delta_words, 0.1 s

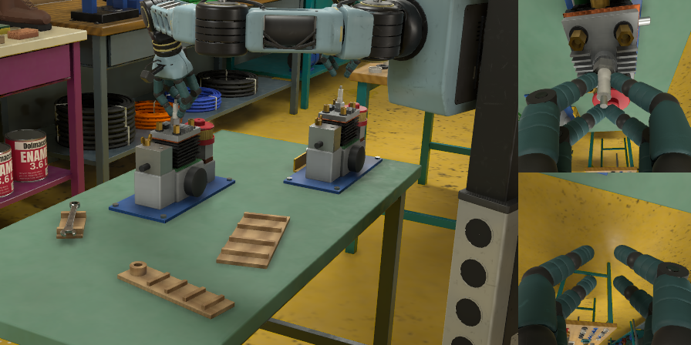R 233 429 2149, 7 95 29, -97 0 23, 19, tips 19 -18 131, 19 17 131, -19 17 131, -19 -17 131. L -157 446 1750, 17 96 23, -83 1 56, 9, tips 19 12 131, 19 -13 131, -19 -5 128, -19 7 128. Base. Camera 648, 1 32 95, 100 -3 0

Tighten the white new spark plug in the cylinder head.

R right 0 tipaway 0 close 1t500500500i500499500m500500500r500500500 L right 7 near 9 tipaway 1 cw 39 close 9t500491497i500512495m500505498r500495498 B500500500
